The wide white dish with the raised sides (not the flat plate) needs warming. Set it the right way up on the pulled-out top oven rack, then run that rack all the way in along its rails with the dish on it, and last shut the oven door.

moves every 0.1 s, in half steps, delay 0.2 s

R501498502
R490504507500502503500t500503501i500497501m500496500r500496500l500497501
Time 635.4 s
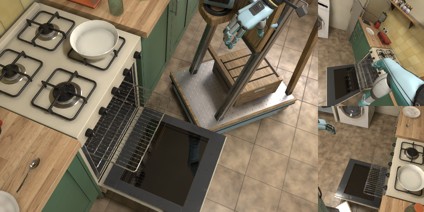C560 R576695430500600500407500463096t515488623i521606624m504606625r487607622l472604602e577645536

R473512517499504506500t500507501i500493501m500493500r500493500l500495503
R443524530500510510500t500510501i500490501m500490500r500491500l500493504
R413534544499514516500t500510500i500490500m500490500r500490500
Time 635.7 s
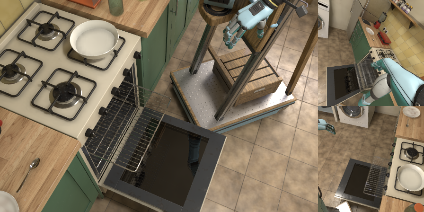C560 R575695430499600500407499463096t515490624i521604625m504604625r488604622l472602603e577645536

R389546554499518520500t500510500i500491500m500490500r500490500l501494503
R373552563499520523500t500510500i500490500m500490500r500489500l501493503
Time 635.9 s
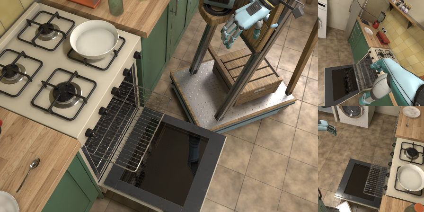C560 R569698433496600500406496467081t515499624i521594626m504595625r488596622l472597606e577645539

R366556567499520523500t500511500i500490500m500489500r500489500l500491502
R363558569498520526500t500511500i500490500m500489500r500489500l500491501
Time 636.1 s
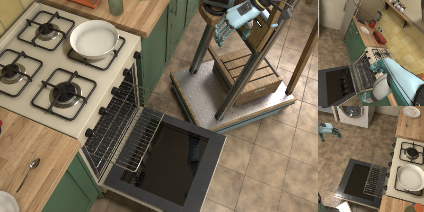C560 R559702438490599500405490472069t515505624i521588626m504589625r488589622l473593608e578644543

R361558571498522526500t500511500i500490500m500489500r500490500l500491500
R361558571498522526500t500510500i500489500m500489500r500490500l500491500
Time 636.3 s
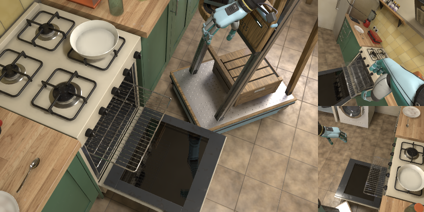C560 R550706442485599500404486476058t515510624i521583626m504584625r488583622l473587609e578643546

R360560569498522526500t500509500m500490500l500490500
R360560569498522526500t500507500i500495500m500495500r500495500l500495500
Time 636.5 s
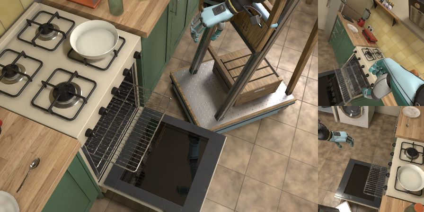C560 R539710447478598501404479481045t515517624i521577626m504576625r488577622l473582609e578643548

R362560568498522526500t500503500i500496500m500497500r500496500l500495500
R360560569498522526500t500499500i500499500m500499500r500497500l500496500
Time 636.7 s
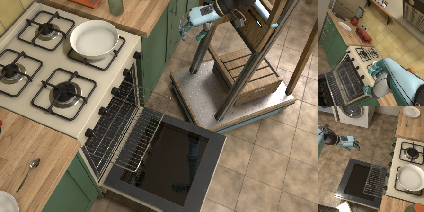C560 R528715452472596502405472487033t515522624i521571626m504570625r488572622l473575609e577643548

R362560568498522526500t500505499i500496499m500497499
R362560568498520526500t500501500i500499500m500499500l500499500
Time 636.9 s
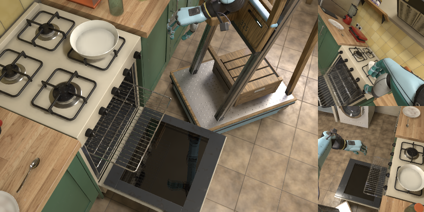C560 R513721459464593504407464495030t515524624i521569626m504569625r488569622l472572609e575643547

R361560566498522526500t500504500i500497500m500499500l500499500
R359560567498522526500t500499500i500501500m500501500
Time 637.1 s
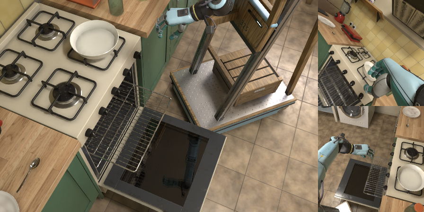C560 R502726464458591506409458500026t515526624i521567625m504567625r488569622l472571609e572644544

R361562566498522526500
R363566567498522526500t500499500
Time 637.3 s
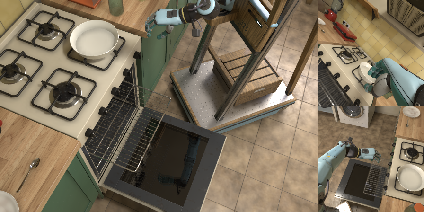C560 R490731470453588508412452506025t515527624i521566625m504567625r488569622l472570609e568645541

R373572560500520524500
R391578550500520524500
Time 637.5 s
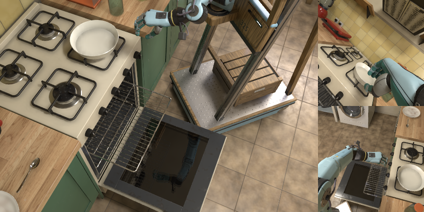C560 R479736475447584511416446511027t515526624i521568625m504568625r488569622l472570609e562647536

R416574537499516520500
R443562523499512516500
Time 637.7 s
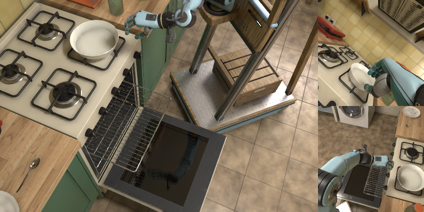C560 R471740478444582513420442515027t515526624i521568625m504568625r488569622l472570609e556650530

R469542515
R486522508499504506500
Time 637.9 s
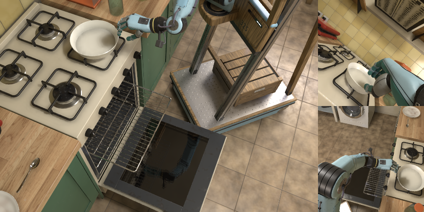C560 R464746481440579515424438518027t515526624i521568625m504568625r488569622l472570609e550653525

hold
hold
